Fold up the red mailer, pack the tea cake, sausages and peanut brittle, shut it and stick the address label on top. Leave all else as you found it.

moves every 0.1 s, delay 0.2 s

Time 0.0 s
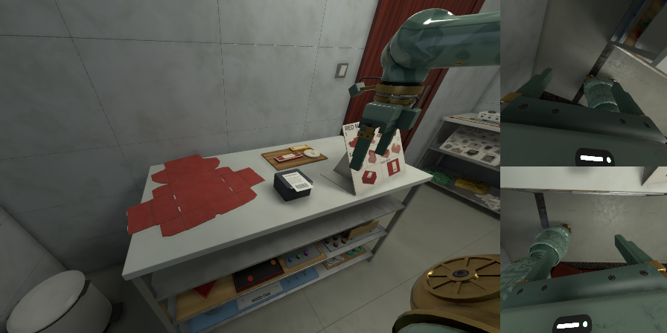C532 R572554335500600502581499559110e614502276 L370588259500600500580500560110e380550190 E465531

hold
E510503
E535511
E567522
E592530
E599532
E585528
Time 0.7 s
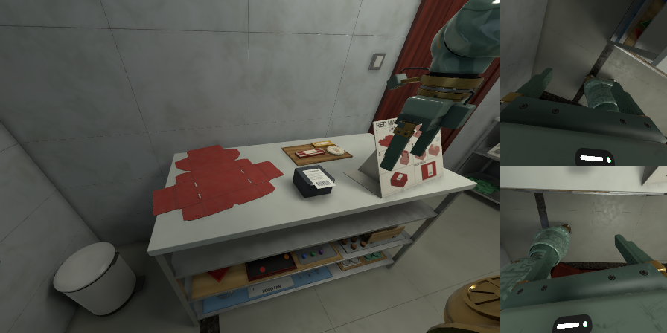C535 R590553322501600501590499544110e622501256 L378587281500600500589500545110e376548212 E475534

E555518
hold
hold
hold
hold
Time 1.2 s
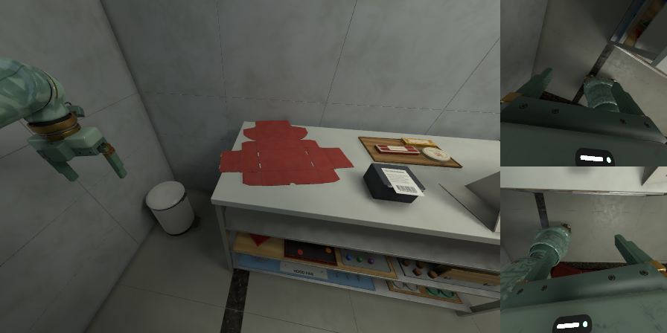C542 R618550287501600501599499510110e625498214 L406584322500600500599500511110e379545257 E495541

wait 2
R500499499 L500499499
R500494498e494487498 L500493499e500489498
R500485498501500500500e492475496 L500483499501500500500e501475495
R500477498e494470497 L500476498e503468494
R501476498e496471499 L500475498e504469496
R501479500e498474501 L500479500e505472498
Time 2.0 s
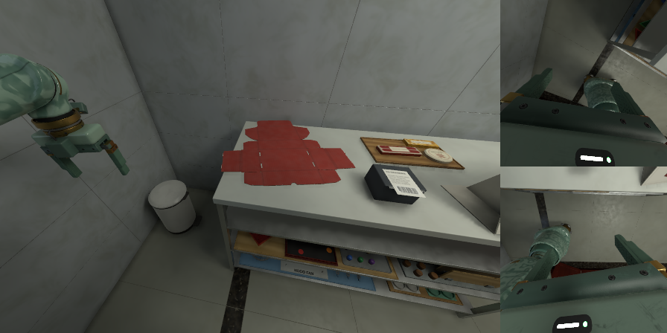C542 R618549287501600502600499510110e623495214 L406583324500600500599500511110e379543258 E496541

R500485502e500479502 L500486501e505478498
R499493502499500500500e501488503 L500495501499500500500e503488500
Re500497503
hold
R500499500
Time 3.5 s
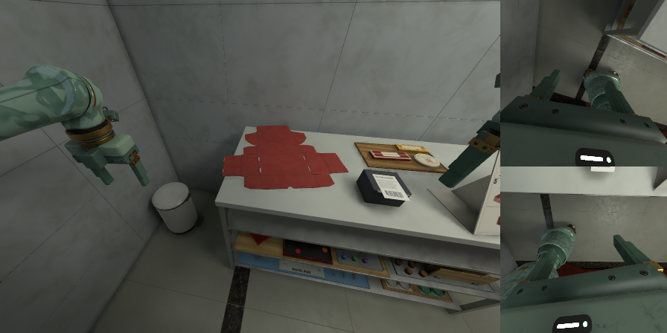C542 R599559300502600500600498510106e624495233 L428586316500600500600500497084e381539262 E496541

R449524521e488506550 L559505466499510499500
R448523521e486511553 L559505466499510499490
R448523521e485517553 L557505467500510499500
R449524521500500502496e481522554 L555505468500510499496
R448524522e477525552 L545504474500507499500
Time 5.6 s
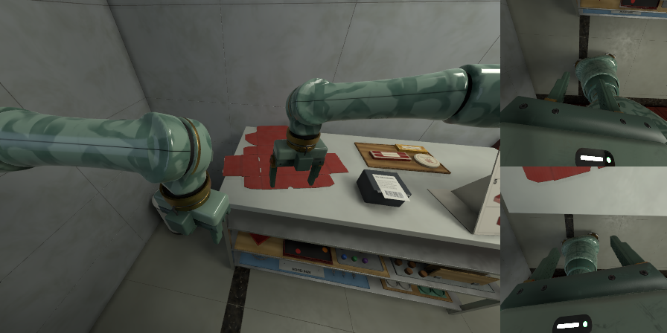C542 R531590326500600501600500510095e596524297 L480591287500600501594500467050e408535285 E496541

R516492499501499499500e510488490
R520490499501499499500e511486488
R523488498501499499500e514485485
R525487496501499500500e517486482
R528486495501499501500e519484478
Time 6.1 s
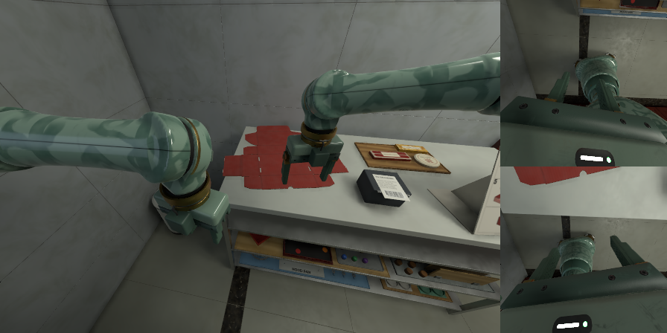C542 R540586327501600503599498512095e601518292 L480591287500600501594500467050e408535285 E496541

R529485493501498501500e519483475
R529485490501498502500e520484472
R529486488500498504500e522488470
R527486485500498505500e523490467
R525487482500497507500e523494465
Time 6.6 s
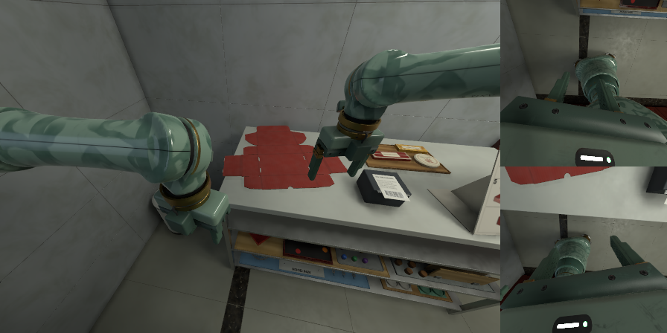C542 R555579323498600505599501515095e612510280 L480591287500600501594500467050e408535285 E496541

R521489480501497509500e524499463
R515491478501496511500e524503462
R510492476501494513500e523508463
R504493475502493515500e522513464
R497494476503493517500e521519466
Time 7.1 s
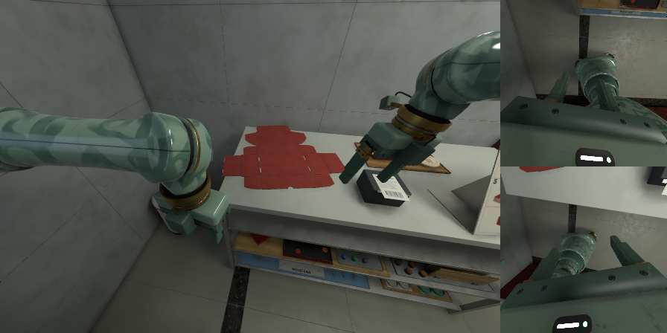C542 R567573313480598506596518522095e626508260 L480591287500600501594500467050e408535285 E496541

R493495478503493518500e520525470
R492496483503495518500e518532476
R494498489502498517500e516537481
R495501496500502516500e513542489
R496505504497506515500e510544496
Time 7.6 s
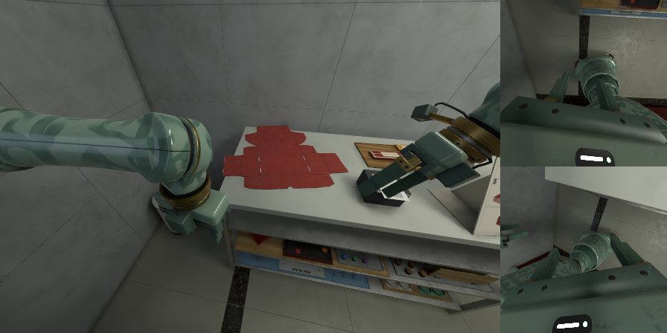C542 R565570302449586507582546534095e638521243 L480591287500600501594500467050e408535285 E496541

R496510509493508513500e505546507
R493514512490507511500e501547516
R487516514489505508500e497543523
R479517514489503505500e491536532
R473516513490500502500e487530537
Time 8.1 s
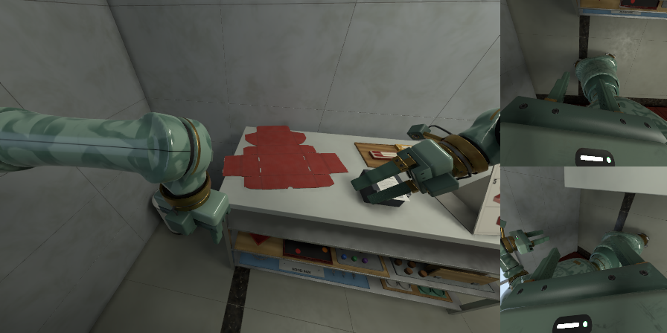C542 R562575306430571505570568518095e642546244 L480591287500600501594500467050e408535285 E496541

R469515511490498500500e483523540
R466514509491497497500e480514542
R465512508492496493500e477505544
R467512506494495490500e475497543
R470511505496495488500e475491539
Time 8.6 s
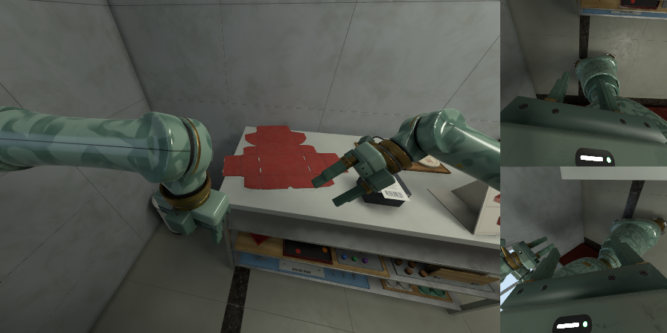C542 R545584312430571489570571507095e634560264 L480591287500600501594500467050e408535285 E496541

R474510505498496486500e474486536
R478509506500497485500e474481533
R483508506501498484500e474477529
R488506508503498483500e474475525
R492504509504499483500e475474521
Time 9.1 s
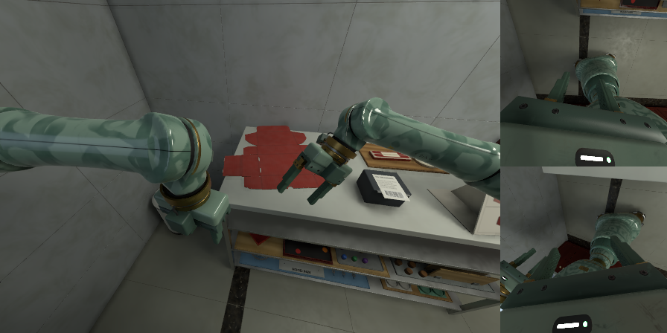C542 R531590315451585481585551509095e619555285 L480591287500600501594500467050e408535285 E496541

R496504509505500483500e477473517
R499502510506501484500e479474513
R502500511506501486500e482475509
R504499511506502487500e483477507
R504498510506502489500e485480505
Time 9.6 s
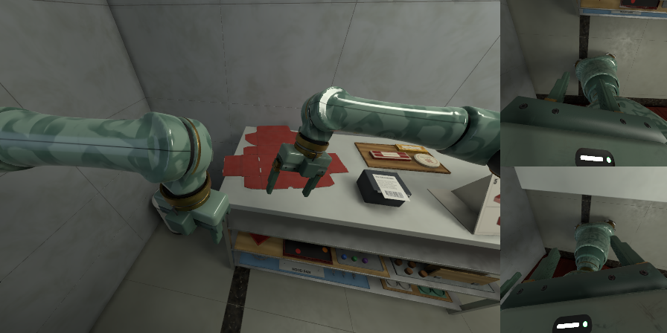C542 R528592320480597489597521512095e605541296 L480591287500600501594500467050e408535285 E496541

R504497509505502491500e488482503
R504497507504501492500
R504497505504501494500
R502498503503501497500
R501499501
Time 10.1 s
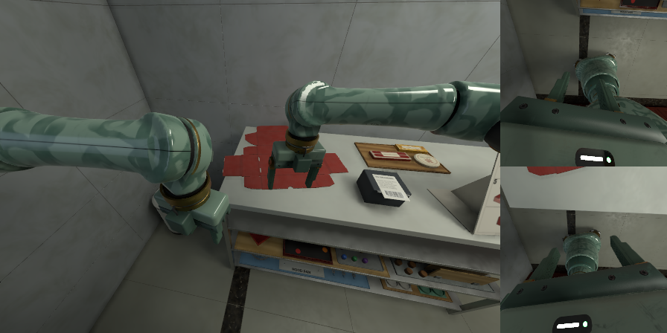C542 R530591326498600498599502510095e597530298 L480591287500600501594500467050e408535285 E496541

R501499500500500499500
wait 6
R500499499
hold
hold
hold
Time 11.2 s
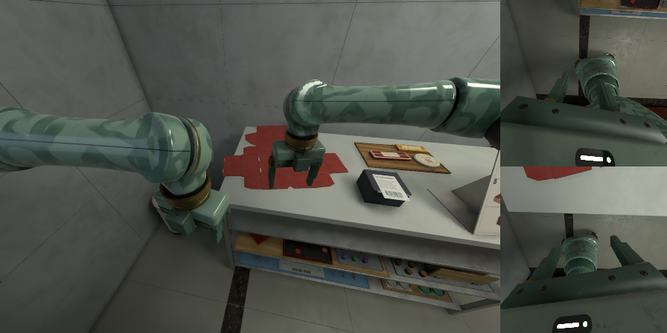C542 R530591326500600500600500510095e596529298 L480591287500600501594500467050e408535285 E496541

hold
B502500499
B504500497
B507499496
L500500500 B509499495
R500500500 B511499494
B513499492
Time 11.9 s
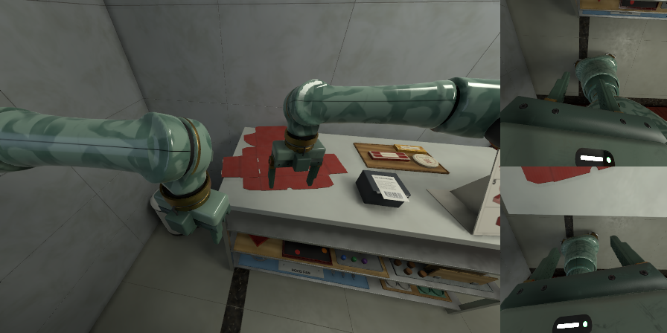C542 R530591326500600500600500510095e596529298 L480591287500600501594500467050e408535284 E496541

B514499491
B516499490
B518498489
B520498488
B521498488
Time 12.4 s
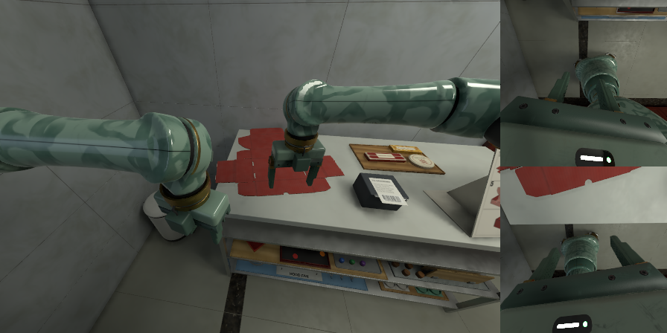C542 R530591326500600500600500510095e596529298 L480591287500600501594500467050e407535284 E496541

B522498487
B523498486
B523498485
B524497485
B525497485
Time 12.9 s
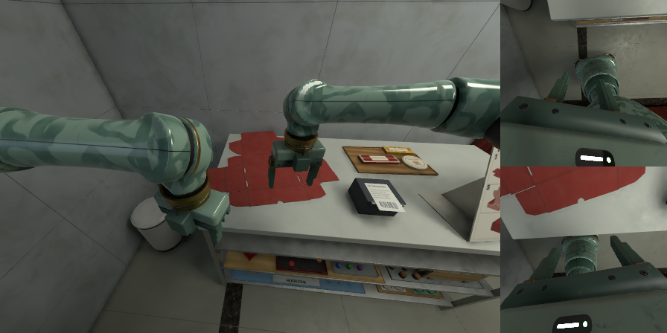C542 R530591326500600500600500510095e596529298 L480591287500600501594500467050e407535283 E496541

B525498485
B524498485
B524498486
B525498486
B524498486
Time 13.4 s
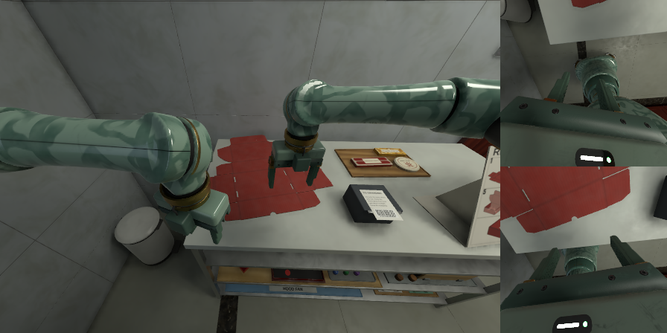C542 R530591326500600500600500510095e596529297 L480591287500600501594500467050e408535283 E496541

B523498486
B522498487
B521498487
B519498488
B518498489
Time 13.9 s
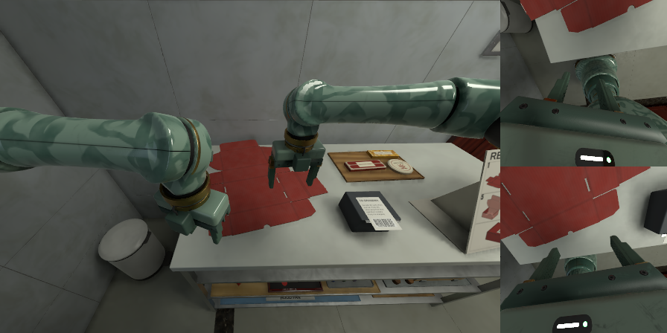C542 R530591326500600500600500510095e596529298 L480591287500600501594500467050e407535283 E496541

B516498490
B515499491
B513499493
B511499494
B508499495
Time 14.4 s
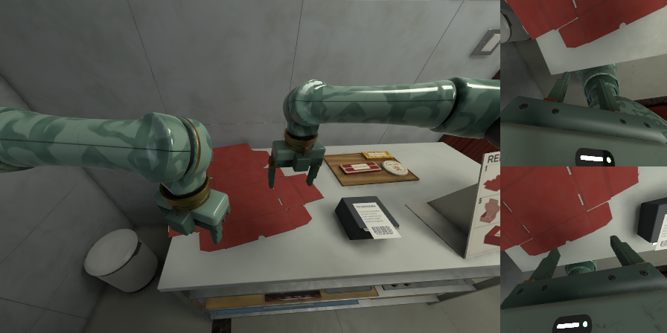C542 R530591326500600500600500510095e596529298 L480591287500600501594500467050e407535284 E496541

B506499496
B504500497
hold
hold
hold
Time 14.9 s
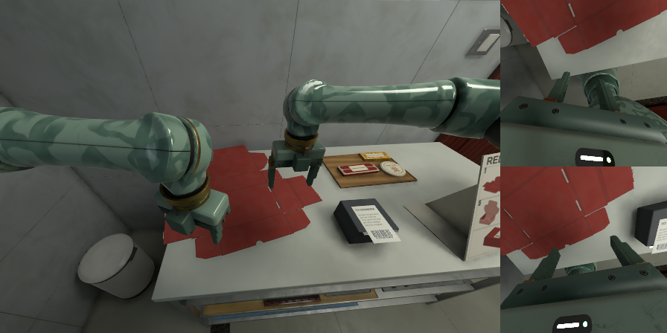C542 R530591326500600500600500510095e596529298 L480591287500600501594500467050e408535285 E496541

hold
hold
hold
hold
R494509505500498500500 L496507508500498500500
R487521513500496500494 L490517520500496500497
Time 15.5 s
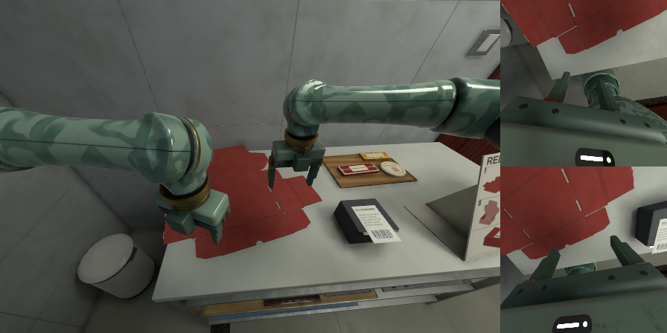C542 R530591326500600500600500510095e596529298 L480591287500600501594500467050e408535285 E496541

R480533522500494500500 L484527532500494500500
R474541527500493500495 L480534540500492500497
R472546529501492501500 L478537544500491500500
R471547530501492501495 L477538545500490500500
R472546530501492501500 L478538544501490500500e498531496
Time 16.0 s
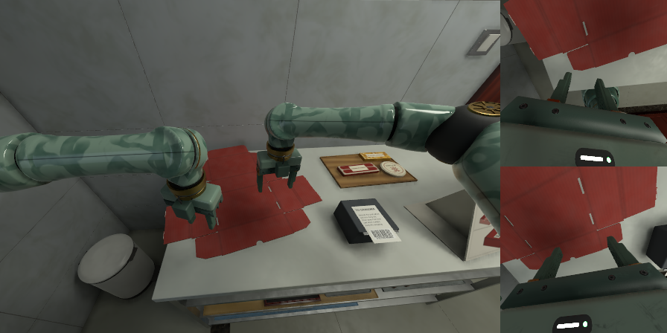C542 R520607336501600499598500519084e586539304 L472604302500600500597500477044e404544283 E496541

R474544528501493501500 L478538544501491500496e502530498
R483537518502495500500 L479537543501491500500e506526500
R492529508 L481535539501492500500
R498517502 L488531526501495500500
R500509500 L495526512
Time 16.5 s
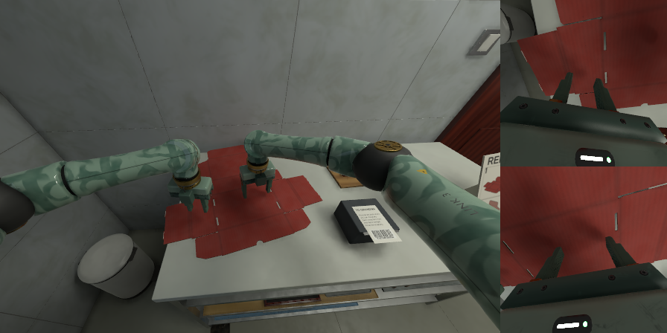C542 R508629349501600499595500531079e565557306 L461624326500600499600500495040e404560282 E496541

R500505500 L499517504501499500500
R500504500 L500509501
R500505500 L501505500
L500506500
hold
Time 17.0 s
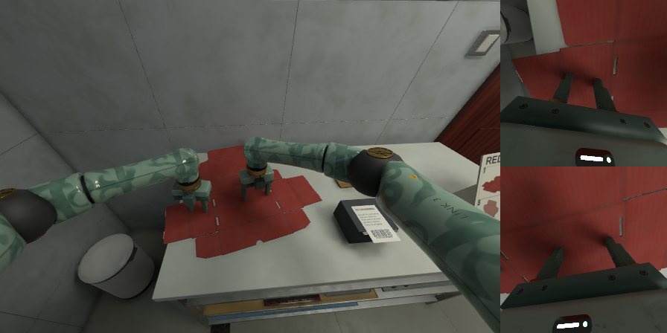C542 R508633350500600501595500531079e563561306 L458634332500600500600500498040e407567283 E496541

L500506500
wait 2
R499505497499501500500 L500506499500501501500
R499504492499503500500 L498505498500503501500
R498504485499505500500 L496504496500505500500
R497504478499507500500 L494504493500507500500
R496504474499508500500 L492504490499509501500
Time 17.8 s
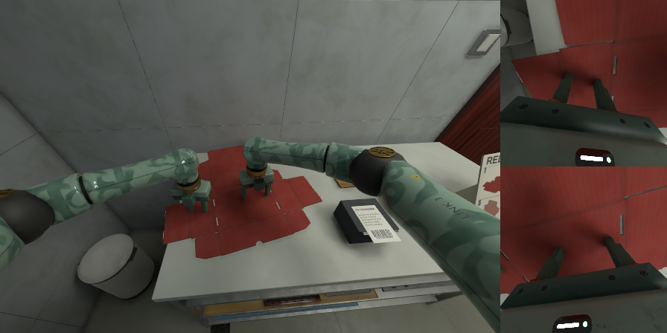C542 R508633348500600501596500528079e563560306 L457634331501600500600499496040e406567282 E496541

R497504473499509500500 L492504490499510501500
R497504474499509500500 L492504491500509501500
R497504474499509500500 L492504491500509501500
R498505477499508500500 L493504491499508501500
R498504482499505500500 L494503493499506501500
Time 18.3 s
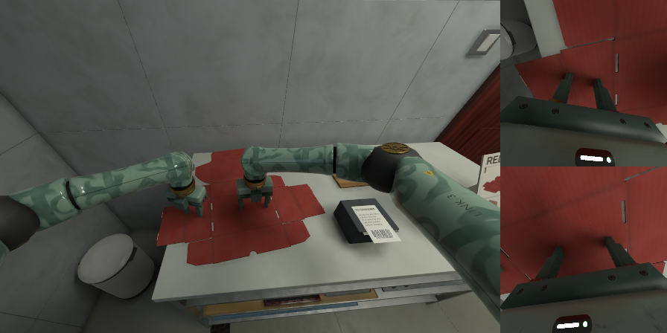C542 R506633336500600501599500513079e568558306 L454634327501600501598499480040e402567279 E496541

R499504488499503500500
L498503497
L498503498500501501500
hold
hold
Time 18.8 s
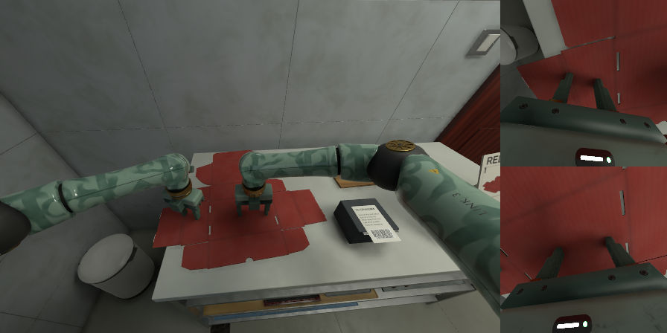C542 R505633330500600501600500506079e570557306 L453634325501600500596499473040e400567277 E496541

R501490504499498500500
R503483509498495500500
R503494514499493500500
R503511514499492500500
R502513509
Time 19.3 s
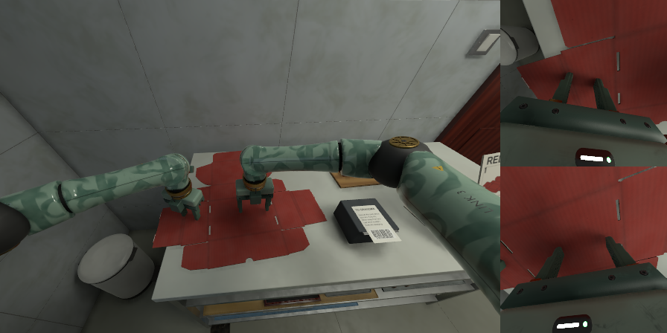C542 R506629333500600500599500511079e570555306 L453634325501600501596500473040e399567277 E496541

R500508503
R500505500
R500506500500500500500
R500507500
hold
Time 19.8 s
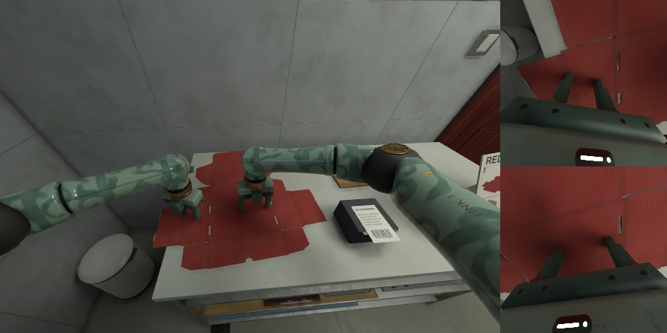C542 R507633336500600499599500517079e569558306 L452634325501600501596500473040e399567278 E496541

hold
L501491498
R500508500 L505480493499501501490
L518481479500502501500
L532492463500504500485
L539498455499505500500
L540501453499504501490
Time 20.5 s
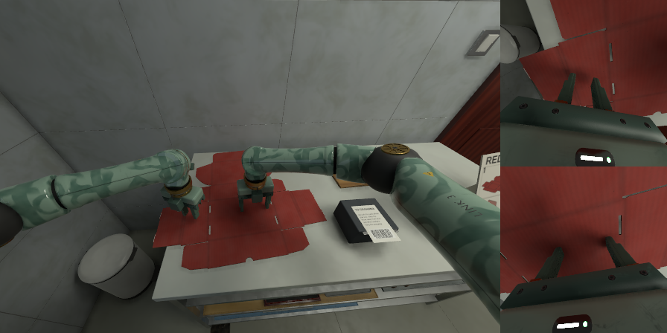C542 R507633337500600499599500517079e569558306 L456628321500600501596500472030e399564278 E496541

L542501452500504500500
L542501452500505500489
L540503454499505500500
L537505458499504500500e533509513
L524513471499503500500
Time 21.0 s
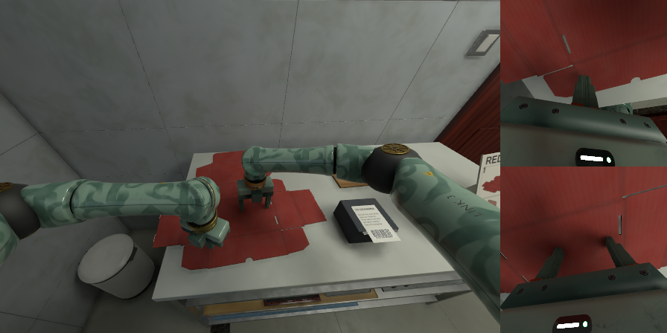C542 R507633337500600499599500517079e569558306 L478628295499600501593501464000e408564284 E496541

L511520486
L503517496
L501510500
L500506501
L500508501
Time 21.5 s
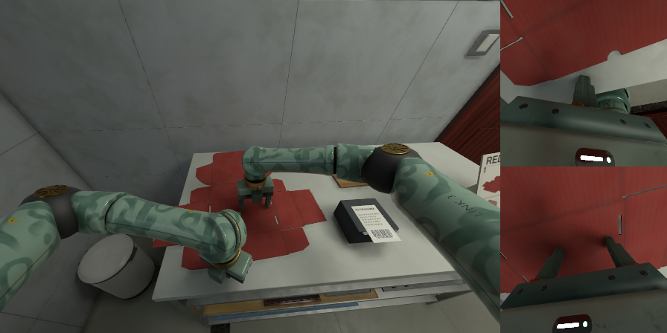C542 R507633336500600499599500517079e569558306 L489634282499600500591501459000e419570287 E496541

hold
L500509501
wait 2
R500510500 L498505503
R500512500 L496502505
L495502509
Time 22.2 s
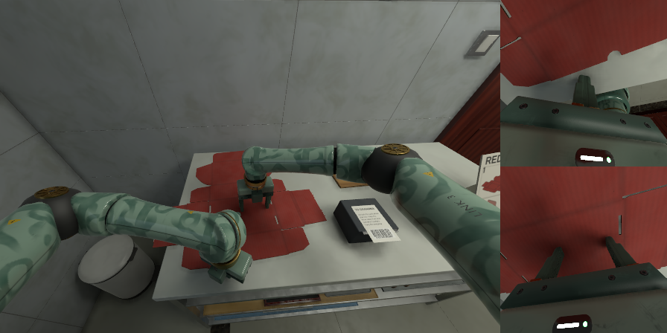C541 R507633337500600500599500517079e569559307 L489634282499600500591500459000e418570287 E496541

L495502512
L496502513
L497502513
L497502513
hold
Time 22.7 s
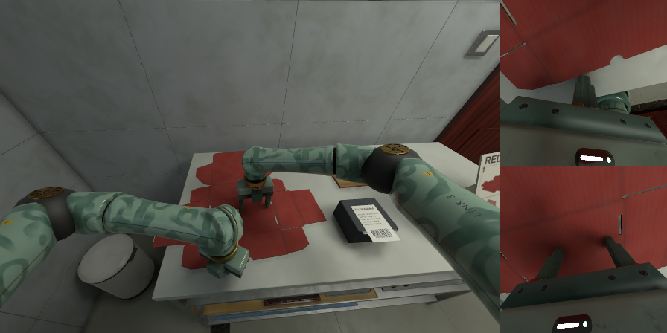C541 R506633337500600500599500517079e569559307 L488634285500600498591500459000e417570287 E496541

hold
hold
L498499507502501500500
L498495505
L499489505
L499484506
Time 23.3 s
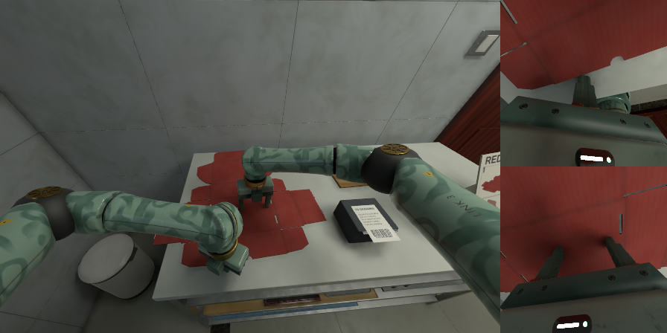C541 R506633337500600500599500517079e569559307 L487634286500600498591500459000e416570287 E496541

L499481508
L499480511
L499480514501500498500
L498480516502500496500
L497482519502500494500
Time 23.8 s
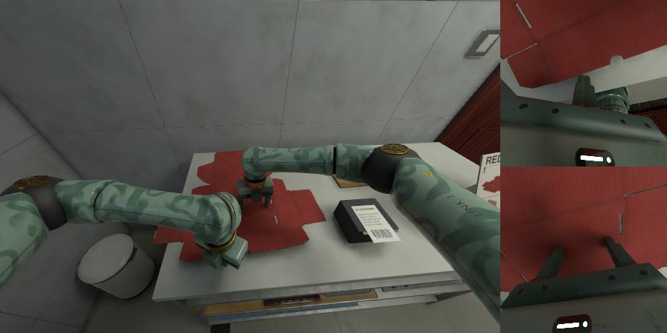C541 R506633337500600500599500516079e569559307 L487627287499600499591500458000e416563288 E496541

L497484522502500492500
L496491525503500490500e479510488
L495497528503500489500
L494503531503500489500
L494508531502500490500
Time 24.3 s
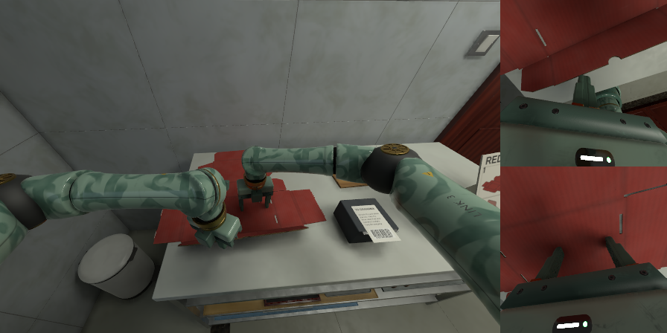C541 R506633337500600500599500516079e569559307 L486618295512599501590489458000e408562285 E496541

L493514529502499492500
L493520526501499493500
L494523523500499494500
L496512520501499495500
L497511515501500496500
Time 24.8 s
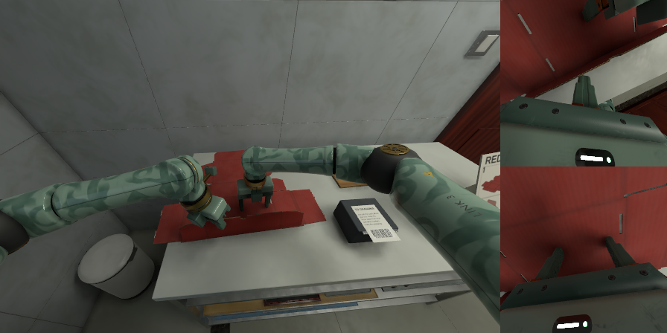C541 R506633337500600500599500516079e569558307 L483619309531595505586474457000e400569278 E496541

L497511513501500497500
L497510510501499498500
L498509507501499498500
L498508506
hold
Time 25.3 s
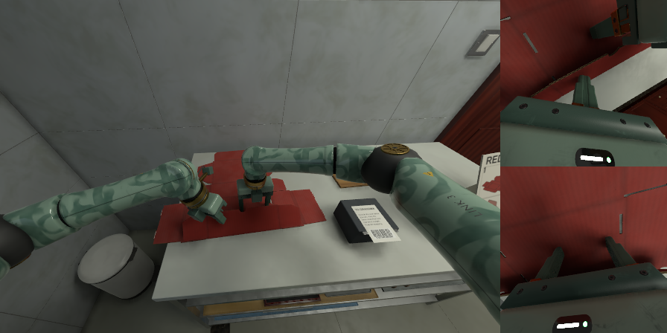C541 R506633337500600500599500516079e569559307 L482624316539592506584468457000e400574275 E496541

hold
hold
hold
hold
hold
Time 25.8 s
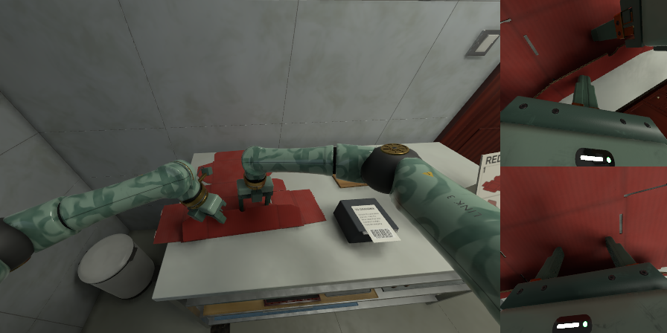C541 R506633337500600500599500516079e569559307 L482625316540591507584467457000e399575275 E496541

hold
hold
hold
L494495494499500505500
L489487484498500510500
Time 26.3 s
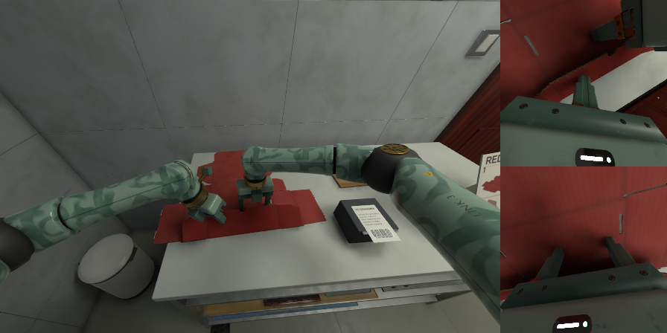C541 R506633337500600500599500516079e569559307 L482625317540591507584467457000e399575275 E496541

L484486473498500511500
L481488466498500510500
L479496462499500506500
L477505462
L471512468499501501500
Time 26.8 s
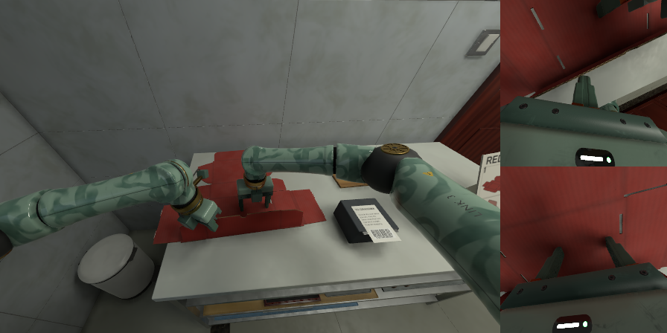C541 R506633337500600500599500516079e569558306 L477620305527596505588477457000e395568274 E496541

L466515478
L471513499
L479510516
L486506520
L489502517
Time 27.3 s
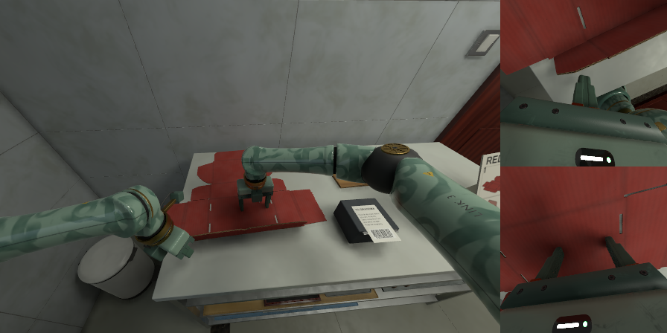C541 R507633337500600500599500516079e569559307 L462625292525597504588479457000e383568260 E496541

L491500518
L492499521
L496500524
L500500526
L506501528500500499500
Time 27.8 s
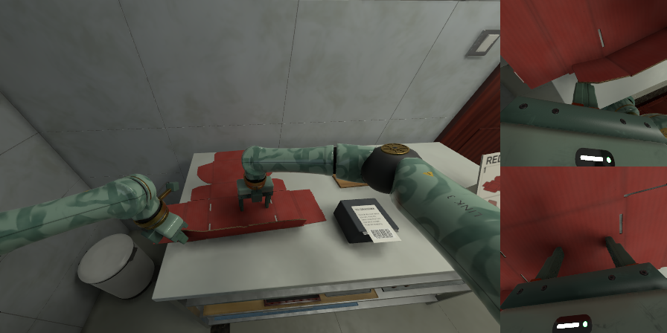C542 R506633337500600500599500516079e569558306 L456626302525597504588479457000e383568260 E496541

L511501527500500497500
L517500524501499497500
L522500521501499497500
L527500515501500497500
L529501509501500497500
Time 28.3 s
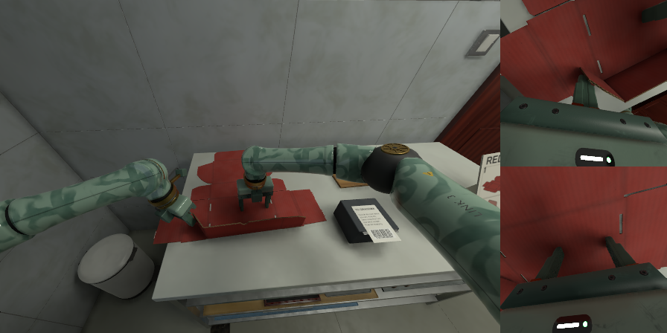C542 R506633337500600500599500516079e569558306 L460626315528596504587477457000e389569268 E496541

L529501502501500497500
L527501496501500497500
L523501492
L518501490500500498500
L514501490
